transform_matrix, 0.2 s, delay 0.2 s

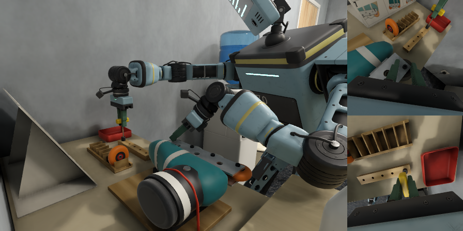R 682 -227 102, -1 0 -100, 37 -93 0, 15. L 530 11 110, 55 -42 -72, -60 -80 1, 31. Base. Camera 770 632 357, -34 -91 -25, -94 35 1
right matrix: 0.928 0.372 -0.006 0.682 0.372 -0.928 -0.002 -0.227 -0.006 -0.001 -1.000 0.102; gripper: 0.015
left matrix: 0.575 -0.604 0.552 0.530 -0.430 -0.797 -0.425 0.011 0.696 0.007 -0.718 0.110; gripper: 0.031
base: 0.000 0.000 0.000

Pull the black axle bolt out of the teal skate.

right matrix: 0.928 0.373 -0.007 0.682 0.373 -0.928 -0.003 -0.227 -0.007 0.000 -1.000 0.102; gripper: 0.000
left gripper: 0.003
